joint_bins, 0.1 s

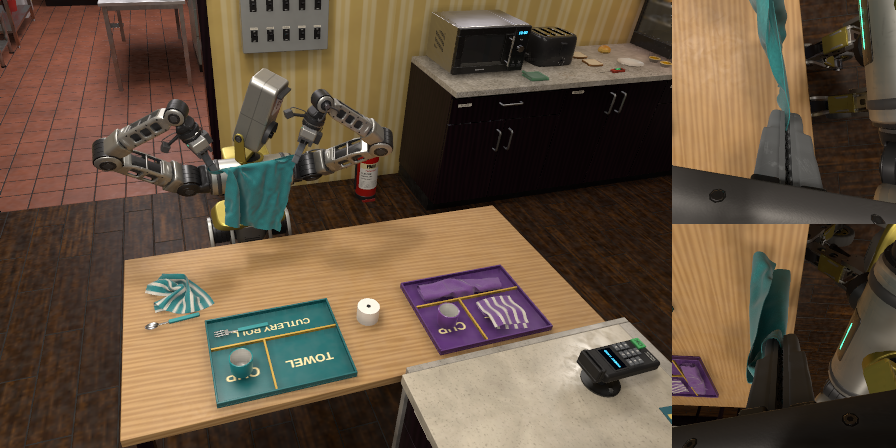R joints 154 53 -93 107 -25 98 145, 232 -144 347, 0 40 -92, -96 -26 -11, 2. L joints 134 49 -68 108 147 -101 155, 231 125 346, 2 -41 -91, -94 31 -16, 2. Torso joints 290. Base. Camera 1707 -229 1178, -77 26 -58, 29 95 4

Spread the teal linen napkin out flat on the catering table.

125 127 132 128 126 129 114 7 128 128 128 127 128 127 128 7 128 128 128 128
